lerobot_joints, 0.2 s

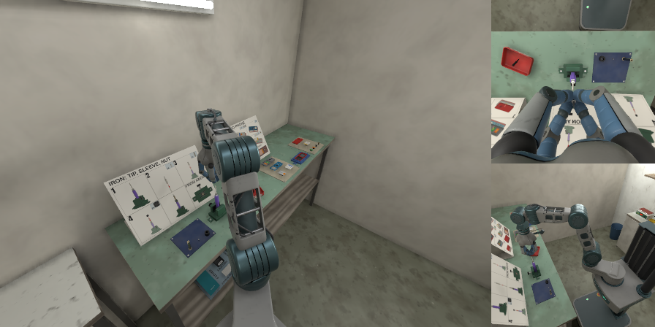R joints 45 -21 15 84 1 81 -73, 532 -279 229, 0 0 -100, 68 73 0, 4, tips 0 -10 158, 11 0 158, 0 12 158, -11 0 158. Torso joints 592. Base. Camera 0 98 733, 56 -61 -56, -74 -68 0
{"j1.pos": 45.1, "j2.pos": -20.9, "j3.pos": 14.5, "j4.pos": 84.3, "j5.pos": 1.1, "j6.pos": 81.1, "j7.pos": -72.5, "grip.pos": 2, "thumb_x.pos": 0.0, "thumb_y.pos": -10.4, "thumb_z.pos": 157.7, "index_x.pos": 11.4, "index_y.pos": 0.0, "index_z.pos": 157.8, "middle_x.pos": 0.0, "middle_y.pos": 12.2, "middle_z.pos": 157.7, "ring_x.pos": -11.0, "ring_y.pos": 0.0, "ring_z.pos": 158.1, "t1.pos": 591.9, "forward.pos": 0.0, "left.pos": 0.0, "turn_left.pos": 0.0}

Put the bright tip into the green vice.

{"j1.pos": 45.2, "j2.pos": -21.0, "j3.pos": 14.4, "j4.pos": 84.8, "j5.pos": 1.4, "j6.pos": 80.6, "j7.pos": -72.7, "grip.pos": 0, "thumb_x.pos": 0.0, "thumb_y.pos": -7.4, "thumb_z.pos": 156.3, "index_x.pos": 5.8, "index_y.pos": 0.0, "index_z.pos": 154.9, "middle_x.pos": 0.0, "middle_y.pos": 6.4, "middle_z.pos": 154.7, "ring_x.pos": -5.1, "ring_y.pos": 0.0, "ring_z.pos": 155.2, "t1.pos": 591.8, "forward.pos": 0.0, "left.pos": 0.0, "turn_left.pos": 0.0}
